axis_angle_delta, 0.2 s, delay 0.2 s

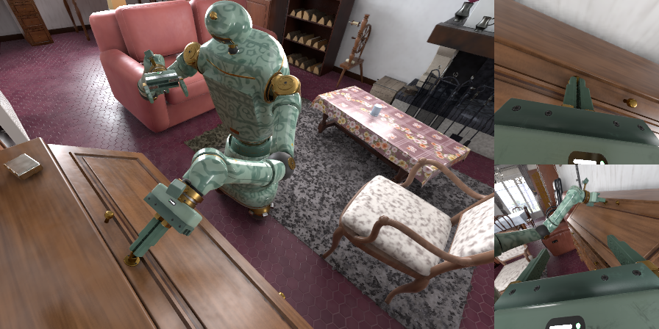R 495 -47 998, 41 90 -14, 91 -42 -2, 110. L 876 334 960, 92 -3 -39, 0 -100 9, 4. Camera 922 606 1406, -58 -41 -70, -62 78 6

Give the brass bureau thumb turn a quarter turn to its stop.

right position: -1.5 0.2 0.3; rotation: -0.04 -0.75 0.66 2.1
left position: -0.1 0.1 0.0; rotation: 0.59 -0.13 -0.79 12.6; gripper: 0.0
